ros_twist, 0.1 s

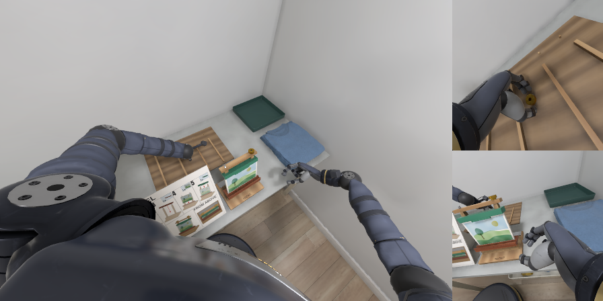R 499 -124 944, -44 62 -65, 82 58 0, 25, tips 16 27 124, 23 68 126, 7 67 125, -10 40 66, -22 39 60. L 494 430 810, 0 0 -100, -60 -80 0, 38, tips 15 -20 124, 23 -74 125, 6 -74 125, -10 -40 66, -21 -39 59. Base. Head 22 55. Camera 117 27 1587, 53 22 -82, 38 -93 0

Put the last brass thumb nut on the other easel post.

right_twist: {linear: {x: 0.000, y: 0.000, z: 0.000}, angular: {x: 0.00, y: 0.00, z: 0.00}}
right_gripper: {position: 0.025}
right_thumb: {thumb_x: 0.000, thumb_y: 0.000, thumb_z: 0.000}
right_index: {index_x: 0.000, index_y: 0.000, index_z: 0.000}
right_middle: {middle_x: 0.000, middle_y: 0.000, middle_z: 0.000}
right_ring: {ring_x: 0.000, ring_y: 0.000, ring_z: 0.000}
right_little: {little_x: 0.000, little_y: 0.000, little_z: 0.000}
left_twist: {linear: {x: -0.002, y: 0.007, z: -0.021}, angular: {x: 0.00, y: 0.00, z: 0.00}}
left_gripper: {position: 0.017}
left_thumb: {thumb_x: 0.000, thumb_y: 0.000, thumb_z: 0.000}
left_index: {index_x: 0.000, index_y: 0.000, index_z: 0.000}
left_middle: {middle_x: 0.000, middle_y: 0.000, middle_z: 0.000}
left_ring: {ring_x: 0.000, ring_y: 0.000, ring_z: 0.000}
left_little: {little_x: 0.000, little_y: 0.000, little_z: 0.000}
cmd_vel: {linear: {x: 0.000, y: 0.000}, angular: {z: 0.00}}
head: {pan: 0.00, tilt: 0.00}
